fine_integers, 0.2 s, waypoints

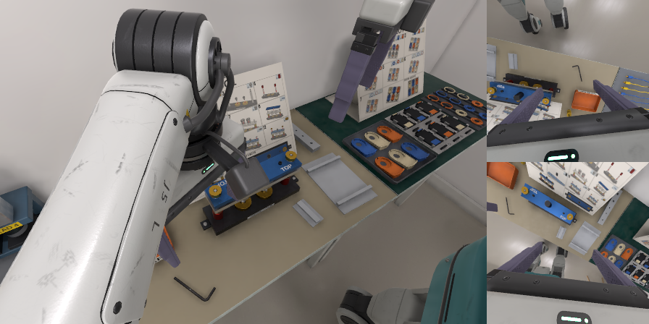R 406 -165 358, 0 0 -100, 0 -100 0, 128. L 482 155 261, 0 0 -100, 0 100 0, 128. Base. Camera 334 260 605, 39 -52 -76, -79 -62 2
40592,-16505,35763,31409,-4,44,12800,48175,15547,26094,-20,31397,-31,12800,0,0,0

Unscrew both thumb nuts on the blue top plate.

40708,-16699,35663,31429,-11,15,12800,48292,15352,25994,-16,31417,-3,12800,1671,-44,-734
